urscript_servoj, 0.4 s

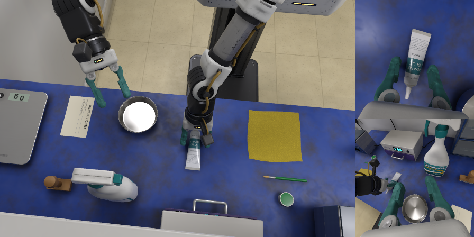R joints 105 111 98 116 96 -54 -30, 475 -349 226, 73 41 -55, 52 -85 6, 39. L joints -47 67 -4 74 -37 25 -103, 500 -160 31, 45 0 -90, 0 -100 0, 50. Torso joints 768. Camera 707 -190 750, -35 -3 -94, -10 100 0
servoj([1.8319, 1.9456, 1.7174, 2.0310, 1.6833, -0.9391, -0.5279]) # right
rq_move(117) # right
servoj([-0.8138, 1.1610, -0.0771, 1.2898, -0.6388, 0.4390, -1.7964]) # left
rq_move(78) # left
set_torso([0.768])

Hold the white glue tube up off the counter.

servoj([1.8338, 1.9470, 1.7166, 2.0313, 1.6840, -0.9394, -0.5304]) # right
servoj([-0.8060, 1.1962, -0.0755, 1.2607, -0.6413, 0.4277, -1.7957]) # left
